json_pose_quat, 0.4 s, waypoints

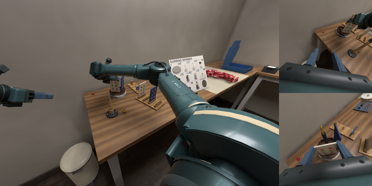R 669 -380 1016, 49 -64 -58, -79 -61 0, 69. L 669 -24 1041, 40 -72 -57, -87 -49 0, 45. Base. Head -45 31. Camera 93 -64 1280, 61 -61 -51, -71 -70 0
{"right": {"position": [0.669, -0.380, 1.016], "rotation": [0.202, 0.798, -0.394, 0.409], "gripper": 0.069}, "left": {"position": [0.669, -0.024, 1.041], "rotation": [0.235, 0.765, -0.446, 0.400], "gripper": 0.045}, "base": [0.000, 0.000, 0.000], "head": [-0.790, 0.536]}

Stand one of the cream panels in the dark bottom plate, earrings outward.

{"right": {"position": [0.659, -0.390, 1.016], "rotation": [0.150, 0.843, -0.288, 0.429], "gripper": 0.059}, "left": {"position": [0.670, -0.024, 1.041], "rotation": [0.235, 0.763, -0.449, 0.400]}, "head": [-0.788, 0.537]}
